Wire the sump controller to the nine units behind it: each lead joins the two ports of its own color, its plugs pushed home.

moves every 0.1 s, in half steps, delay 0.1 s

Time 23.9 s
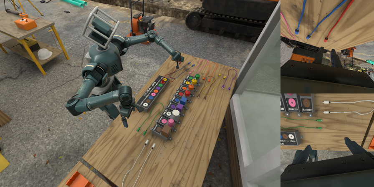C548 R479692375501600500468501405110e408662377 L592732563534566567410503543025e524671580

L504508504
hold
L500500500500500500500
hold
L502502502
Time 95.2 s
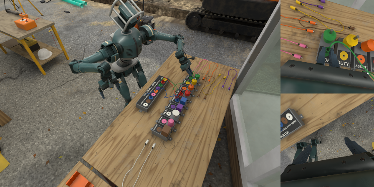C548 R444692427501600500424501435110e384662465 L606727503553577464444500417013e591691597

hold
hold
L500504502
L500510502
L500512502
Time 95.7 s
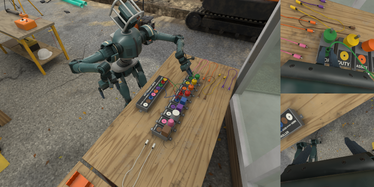C548 R444692427501600500424501435110e384662465 L606728503553576464444500417013e591692597

L500510502
L500506502500500502500
hold
L498500500
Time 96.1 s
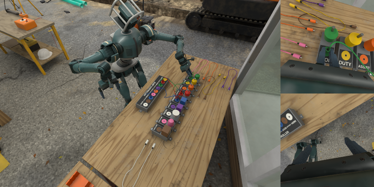C548 R444692427501600500424501435110e384662465 L606730503553577464444500417013e591692598

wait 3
L498502500
L496508500
L496514500
L496518500
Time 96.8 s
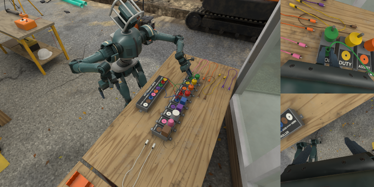C548 R444692427501600500424501435110e384662465 L606730503553577464444500417013e591693598

L496520500
L498524500
L498528500
L498532500
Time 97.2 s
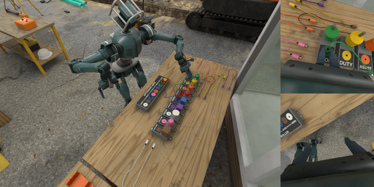C548 R444692427501600500424501435110e384662465 L606732503554576463444500417013e591694598

L498532500
L498538500
L498540500
hold
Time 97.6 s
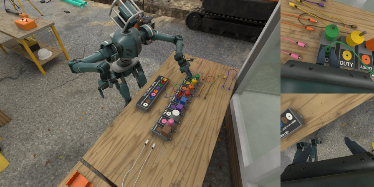C548 R444692427501600500424501435110e384662465 L606732503555575462444499417013e590694599

hold
L498530500
L498522498
L498514498
L498510498
L498508498
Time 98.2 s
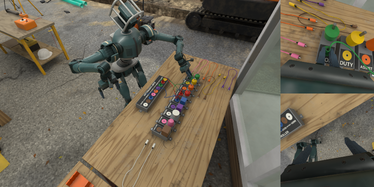C548 R444692427501600500424501435110e384662465 L606732503554575463444500417013e590694598

hold
hold
L498504498
L498500498
hold
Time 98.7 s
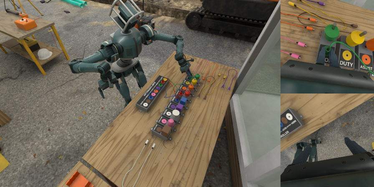C548 R444692427501600500424501435110e384662465 L606732503554576464444500417013e590694598

hold
L498498498
hold
L498496498
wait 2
L498496498500500500512
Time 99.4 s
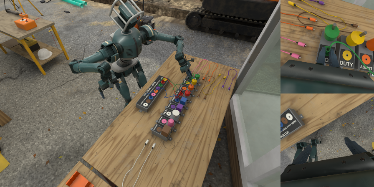C548 R444692427501600500424501435110e384662465 L606732503553577464444500417013e590694598

hold
L498498500
hold
L500494502498500502500
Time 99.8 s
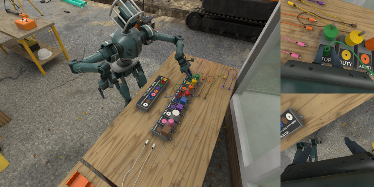C548 R444692427501600500424501435110e384662465 L605732503553577464444500417025e590694597

L496480504498500504500
L489458507495498510500
L483434508490494521500
L483422510487490533500
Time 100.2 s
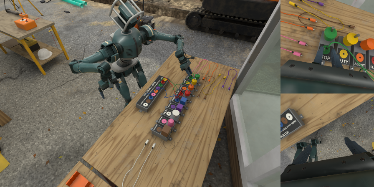C548 R444692427501600500424501435110e384662465 L604725504549579462445494417025e591692599

L487418513484488541500e506466519
L494436516485482545500
L506462519491478547500
L518492524495474548500
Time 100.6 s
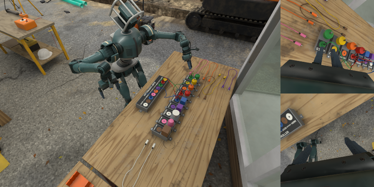C548 R444692427501600500424501435110e384662465 L602710507528587458460471413025e592686602

L527514531499472546500
L531524533499470544500
L533522534499468544500
L533520534499466544500
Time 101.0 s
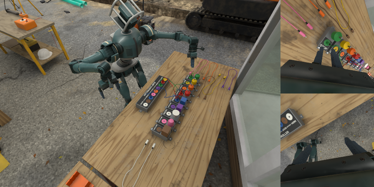C548 R444692427501600500424501435110e384662465 L608713514505592461492461408025e592687605

L535518536498466542500
L535516536496464542500
L535516534496464542500
L533516534496464540500
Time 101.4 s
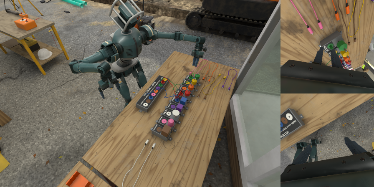C548 R444692427501600500424501435110e384662465 L616717522485590458529463412025e591689609

L533516534494464540500
L531520531494464540500
L529526527494466540500
L526532523494466542500
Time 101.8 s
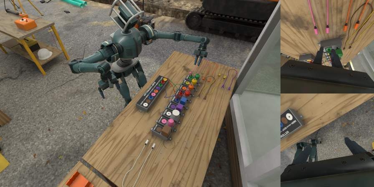C548 R444692427501600500424501435110e384662465 L623721529471581449561474425025e590691613

L524536521494466542500
L520538518494470538500
L518536516495474530500
L515530514496482522500
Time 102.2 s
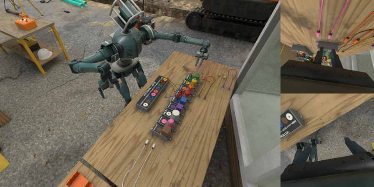C548 R444692427501600500424501435110e384662465 L628729533462568437582493443025e589695614

L509520509499490512500
L506512505500496504500
hold
L500502500500500500500
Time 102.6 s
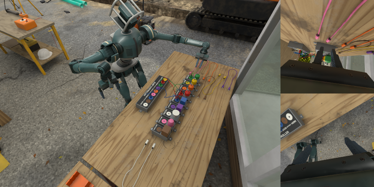C548 R444692427501600500424501435110e384662465 L630733535461564434586500449025e589698614

hold
hold
L493516485500500500506
L487532471502498500500
L480548458
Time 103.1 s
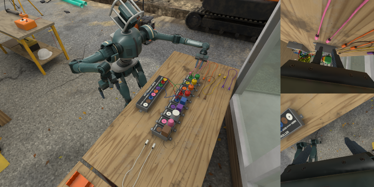C548 R444692427501600500424501435110e384662465 L629736533461564434586500449031e588698613

L477554453500498500500
L482548464
L490532481
L497514494e500498498
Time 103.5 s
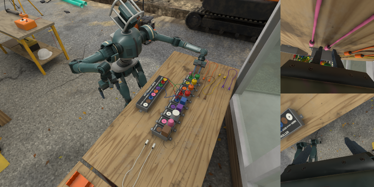C548 R444692427501600500424501435110e384662465 L625746524462564434587500450031e587704609

hold
hold
hold
L500500500500500500469
hold
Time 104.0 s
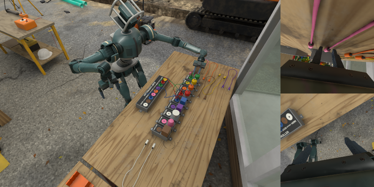C548 R444692427501600500424501435110e384662465 L624747524462564434587500450031e587703609

hold
hold
hold
hold
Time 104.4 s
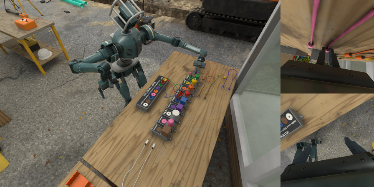C548 R444692427501600500424501435110e384662465 L624747524462564433587500450014e587703609

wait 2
L500486500500502498500
L498466500500504496500
L494436497501510488500
L490412497500518480500
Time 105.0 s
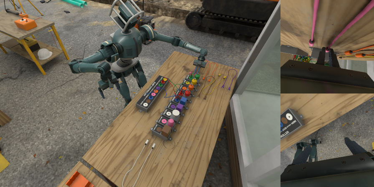C548 R444692427501600500424501435110e384662465 L624743524462565434586499449014e588702609

L484392496499524474500
L479382494499528470500
L473380491500532466500
L467384491500534464500
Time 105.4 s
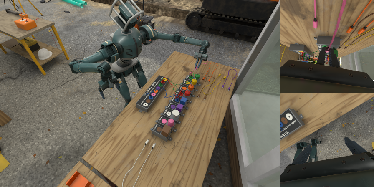C548 R444692427501600500424501435110e384662465 L621721523465572440575483436014e590694611

L451402487500534464500
L434422481498532466500e507466495
L412444473500532466500
L397462467500532466500
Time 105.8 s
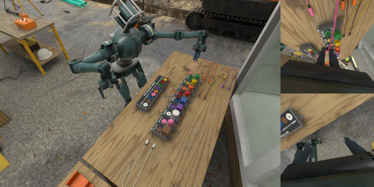C548 R444692427501600500424501435110e384662465 L613701521471580447553467422014e592686609

L387474464500532466500
L385476464500532466500
L383476464500534466500
L383478462500534466500
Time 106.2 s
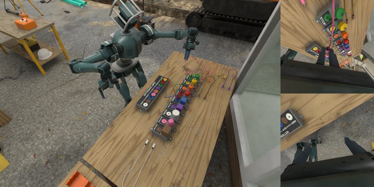C548 R444692427501600500424501435110e384662465 L587692513483586452518455413014e592683604

L388488454500532466500e496478423
L397500445500532464500e491478415
L406516432500532464500e483482408
L415530423500532466500
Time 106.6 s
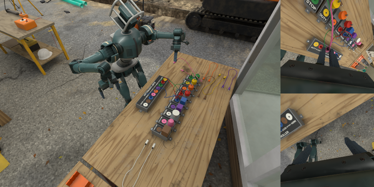C548 R444692427501600500424501435110e384662465 L562689503495589455484454412014e591679588

L420540415500532466500
L423546412498534464500
L425546410498534464500
L425546408498532464500e441492407
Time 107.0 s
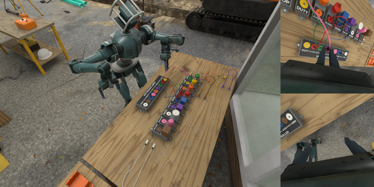C548 R444692427501600500424501435110e384662465 L544697486508588454451463421014e584677566

L425548408498532464500e435492413
L427550412498534464500e430494420
L437560427500534464500e436504435
L452572443500532466500e447512452
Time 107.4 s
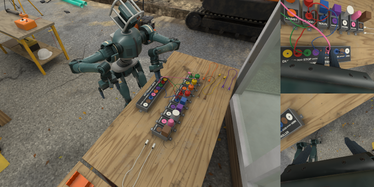C548 R444692427501600500424501435110e384662465 L527708466520584449425479437014e570675547

L469578465499526472500
L484574484498520478500
L494556495499514486500
L498536502
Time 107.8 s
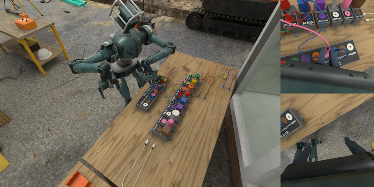C548 R444692427501600500424501435110e384662465 L518723458528578444412497453014e561680539

L500516502500502498500
hold
hold
hold
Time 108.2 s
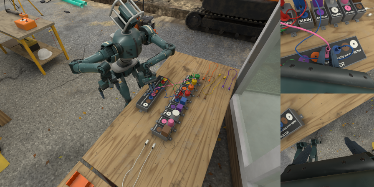C548 R444692427501600500424501435110e384662465 L518728458528577443410500456014e561682539

hold
L498502502
L493502505
L493502507
L495504506
hold
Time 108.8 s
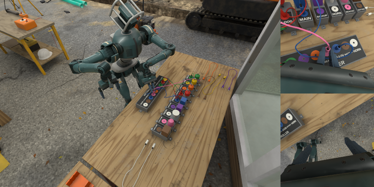C548 R444692427501600500424501435110e384662465 L517728459528577443410500456014e561682539

hold
hold
L498502500
L498508500
L498514500
